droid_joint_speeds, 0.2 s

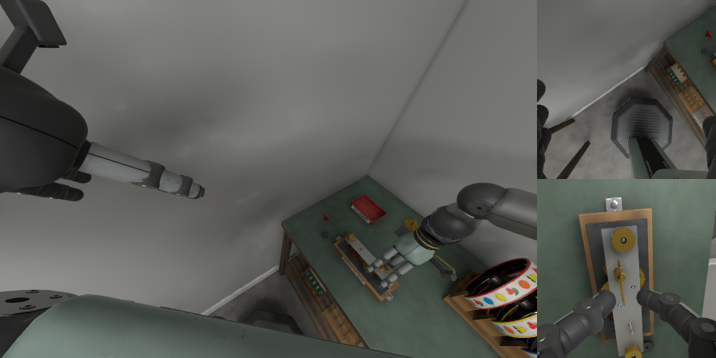R joints 100 72 -119 119 -70 2 6, 378 -352 145, -10 12 -99, -62 77 15, 17, tips 0 -18 145, 23 102 129, 0 16 147, -23 102 129. L joints 23 132 65 144 -66 67 -82, 243 194 594, 42 0 -91, 0 -100 0, 126, tips 0 76 145, 23 -74 147, 0 -74 147, -23 -74 147. Torso joints 847. Base. Camera 130 11 753, 66 10 -74, 15 -99 0

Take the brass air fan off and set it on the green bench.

[-0.10, -0.04, -0.02, -0.07, 0.10, -0.05, -0.03, 0.86, 0.000, 0.000, 0.000, 0.000, 0.000, 0.000, 0.000, 0.000, 0.000, 0.000, 0.000, 0.000, 0.00, 0.00, 0.00, 0.00, 0.00, 0.00, 0.00, 0.00, 0.000, 0.000, 0.000, 0.000, 0.000, 0.000, 0.000, 0.000, 0.000, 0.000, 0.000, 0.000, 0.000, 0.000, 0.000, 0.00]
